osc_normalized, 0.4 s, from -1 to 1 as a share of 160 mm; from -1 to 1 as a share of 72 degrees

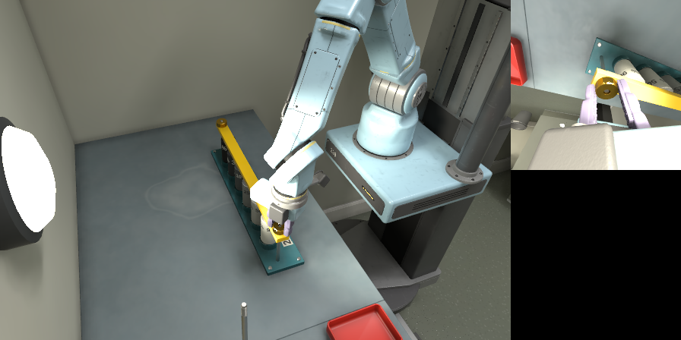R 469 237 131, 1 -1 -100, 54 -84 1, 28. Camera 710 698 736, -27 -71 -65, -94 35 0

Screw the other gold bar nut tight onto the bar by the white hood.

[0.081, -0.002, -0.001, -0.001, 0.005, -0.718, 0.48]
